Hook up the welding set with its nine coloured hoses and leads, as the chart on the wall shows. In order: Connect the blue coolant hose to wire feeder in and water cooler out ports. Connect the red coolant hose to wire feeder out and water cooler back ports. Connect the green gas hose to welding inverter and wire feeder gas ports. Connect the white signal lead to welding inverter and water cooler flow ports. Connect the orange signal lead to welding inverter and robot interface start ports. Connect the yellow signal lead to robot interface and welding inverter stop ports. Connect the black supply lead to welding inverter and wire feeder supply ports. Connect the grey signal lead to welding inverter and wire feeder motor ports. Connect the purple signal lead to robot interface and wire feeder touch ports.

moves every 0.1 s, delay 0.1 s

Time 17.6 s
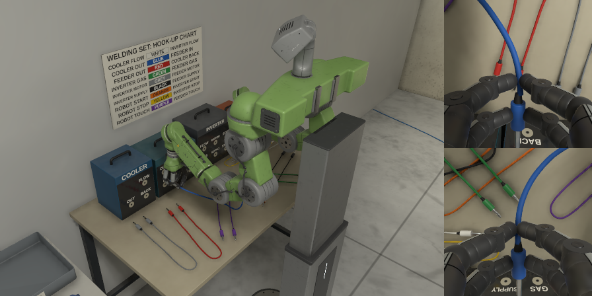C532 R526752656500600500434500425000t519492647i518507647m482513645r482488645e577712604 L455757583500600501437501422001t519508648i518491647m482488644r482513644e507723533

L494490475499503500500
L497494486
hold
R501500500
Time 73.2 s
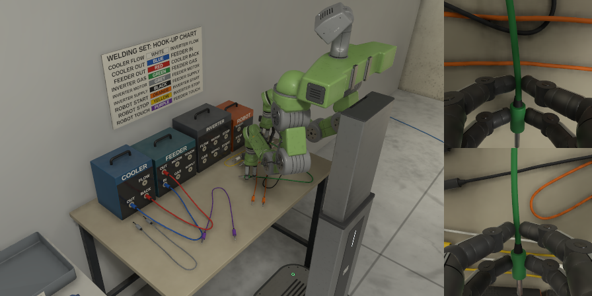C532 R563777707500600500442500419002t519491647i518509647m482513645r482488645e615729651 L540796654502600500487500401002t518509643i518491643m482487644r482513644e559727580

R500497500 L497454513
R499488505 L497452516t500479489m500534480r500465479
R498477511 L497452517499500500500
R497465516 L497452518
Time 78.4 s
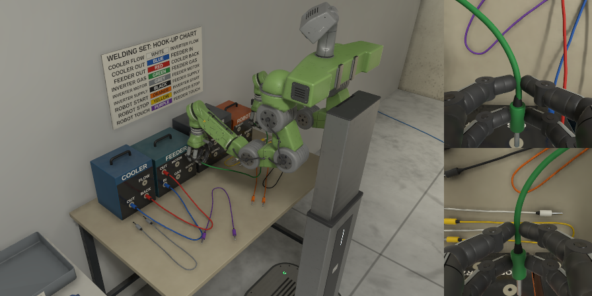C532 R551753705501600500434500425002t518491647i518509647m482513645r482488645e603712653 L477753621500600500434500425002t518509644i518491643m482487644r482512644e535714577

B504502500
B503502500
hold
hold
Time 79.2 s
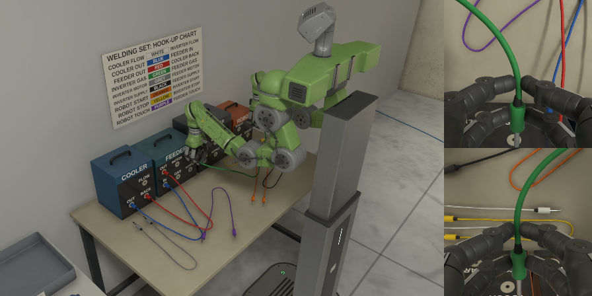C532 R549753706500600500434500425002t518491647i518509647m482513645r482488645e601712653 L475753621500600500434500425002t518509644i518491643m482487644r482512644e533714577

R492501491 L500511500
R483502480 L499525501e501511499
R474503470 L498539503
R467504463 L497549503
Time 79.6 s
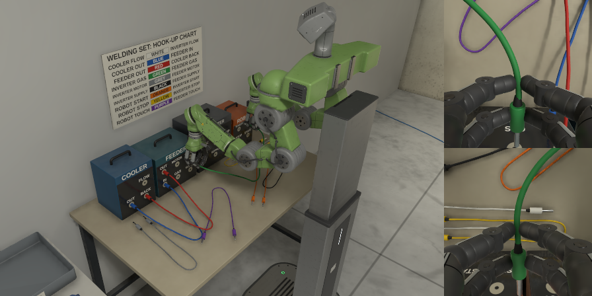C532 R544754700501600500434500425002t518491647i518508647m482513645r482488645e600713652 L474760622500600499434500425002t518509644i518491643m482487644r482512644e533717577

R463505459e486503494 L497554503e501517500
R462505458 L497554504
R462504459 L495549507
R463506459e480503494 L492540510
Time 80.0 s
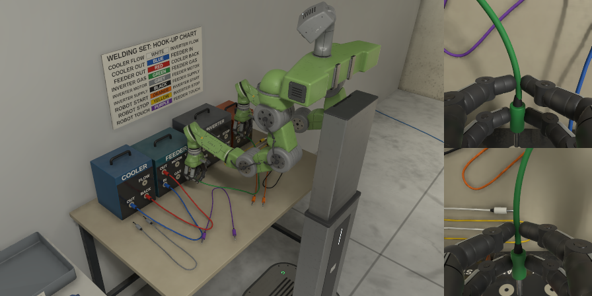C532 R528756684501600500434501425002t518491647i518508647m482513645r482488645e594715650 L473783624501600499434500425002t518509644i518491643m482487644r482512644e533724577

R464510460 L487523512
R465517462499501502500 L486509513
R470527468 L491500509
R477539475 L498500503
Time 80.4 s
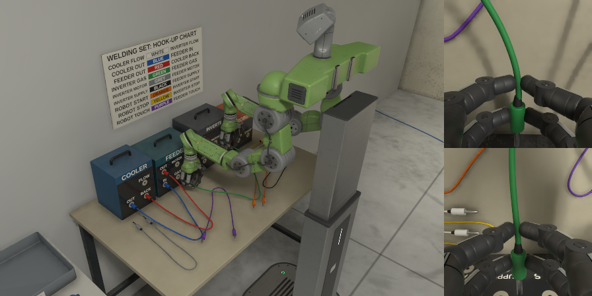C532 R512762667501600500434501425002t518491647i518508647m482513645r482488645e584717647 L467792629501600499434500425002t518509644i518491643m482487644r482512644e528728581

R485547483
R491551491
R491548498
R488540503
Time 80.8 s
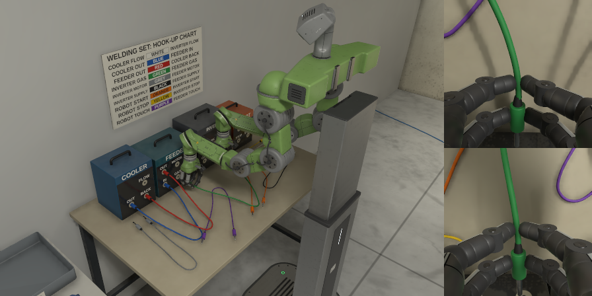C532 R505783661501600500434501425002t518491647i518508647m482513645r482488645e580726645 L467792630500600500434500425002t518509644i518491643m482487644r482512644e528728582

R486525509
R486510513
R491501510
hold
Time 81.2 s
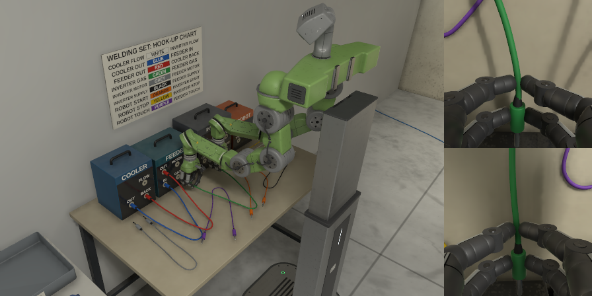C532 R498792665500600500434500425002t518491647i518508647m482513645r482488645e574728647 L467792630500600500434500425002t518509644i518491643m482487644r482512644e528728582

hold
hold
hold
hold
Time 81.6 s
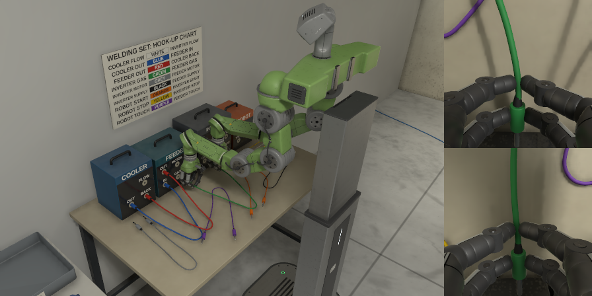C532 R499792665500600500433500425002t518491647i518508647m482513645r482488645e574727647 L467792630500600500434500425002t518509644i518491643m482487644r482512644e528728582

R500500501
L501499501
hold
hold
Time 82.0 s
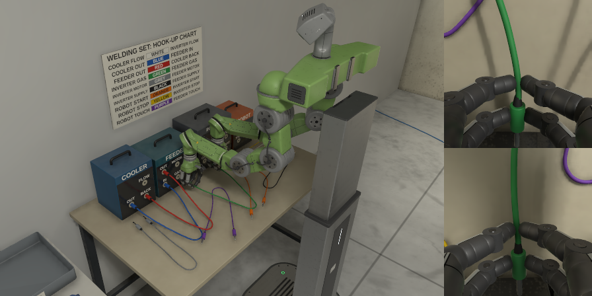C532 R498792665500600500433500425002t518491647i518508647m482513645r482488645e574727648 L467792630500600500434500425002t518509644i518491643m482487644r482512644e528728582

hold
R496499505 L496498504
R490499510 L490498509
R488499512 L487498511
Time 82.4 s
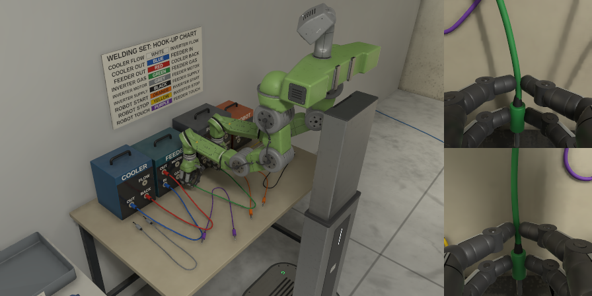C532 R497792667500600500434500425002t518491647i518508647m482513645r482488645e573727648 L465792631500600500434500425002t518509644i518491643m482487644r482512644e527728583

R489500511 L488499510
R491499509 L490498509i500531481
R492498507 L493497508
R493498507 L493497508501500501500
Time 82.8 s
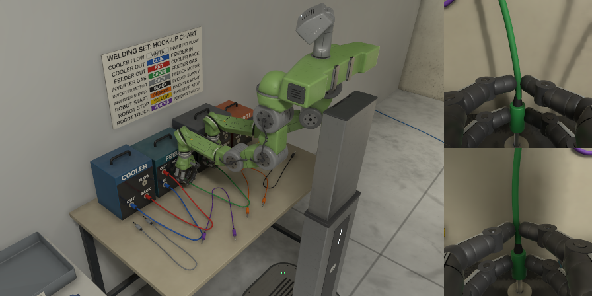C532 R492792671500600499433500425002t518491647i518508647m482513645r482488645e567724651 L460792636500600500434500425002t518509644i518491643m482487644r482512644e521726587

R492498509 L492498508
R489498510 L489498510
R489500510 L488498512
R490498510 L490497510m500535479
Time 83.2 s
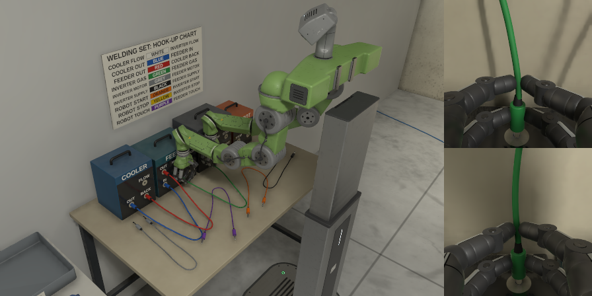C532 R489792673501600499433500425002t518491647i518508647m482512645r482488645e562721653 L458792638500600500434500425002t518509644i518491643m482487644r482512645e518724590

R491497509 L492496509
L492496508
R495499505 L493497507
hold
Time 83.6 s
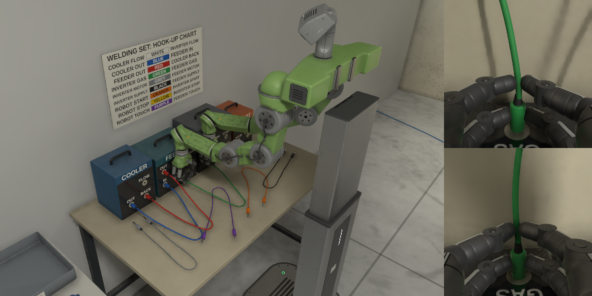C532 R487792675501600499433500425002t518491647i518508647m482512645r482488645e560719654 L456792639500600500434500425002t518509644i518491643m482488644r482513645e516723592

R497498504501499501500
Lt500478487
hold
R497498504
R499499502 L499498502
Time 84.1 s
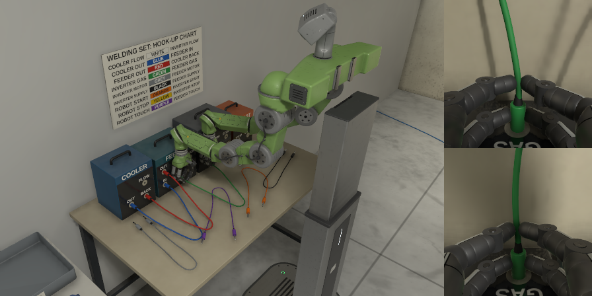C532 R487792675500600499434500425002t518491647i518508647m482513645r482488645e560719654 L456792640500600500434500425002t518509644i518491643m482488644r482513645e515723592

R502499500t500529482i500461472m500464478r500537477 L501498500t500479488m500534480
R502499499t500519489i500472483m500475487r500526486 L502499500t500488493i500520490m500524488r500475487
Rt500497497i500499496m500498497r500502497 Lt500506500i500498500m500501498r500498498
Rt500482500i500519500m500515501r500485501 L501498500t500519502i500481503m500485502r500515501
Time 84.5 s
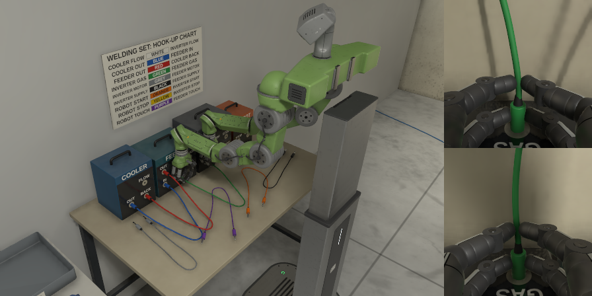C532 R488792675500600500434500425002t518491647i518508647m482513645r482488645e562720653 L456792639500600500434500425002t518509644i518491643m482488644r482513645e516724591

Rt500479500i500523500m500518501r500482501 Lt500521503i500477504m500481503r500518502
Rt500481501i500524501m500520502r500481502 Li500479503m500480502r500519502
Rt500493500i500511500m500509501r500491501 Lt500506501i500491501m500491501r500509501
R502499500i500503500m500502500r500498500 Li500498500m500498500r500502500
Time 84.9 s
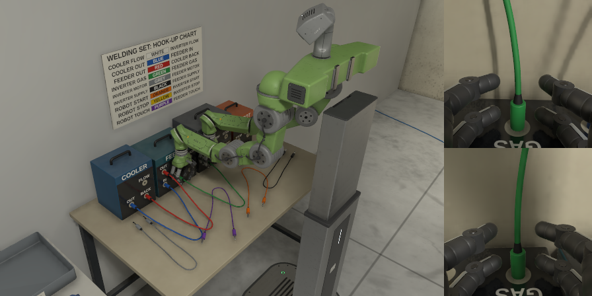C532 R487792675500600500434500425041t518471647i518528647m482528646r482472646e562720653 L456792640500600500434500425041t518529647i518472647m482472647r482528646e516724591

Ri500498500 Lm500502500r500498500
hold
Rm500499500
hold
R502498499 L502498499
R506490496e499498500 L506490496e503505497
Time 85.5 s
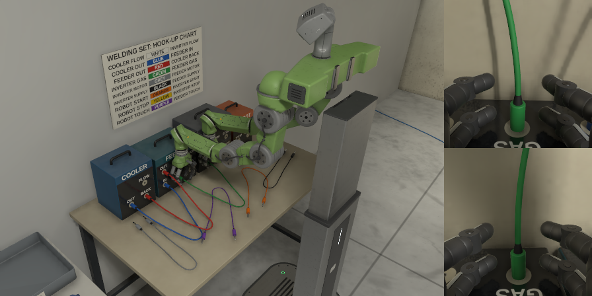C532 R488792675500600500434500425044t518470646i518530646m482530646r482470646e562720653 L456792639500600500434500425044t518530647i518470647m482470647r482530647e517724591

R512482493 L511481493e508506494
R518474492 L517474491
R524469493 L523470491
R531465497 L529465493
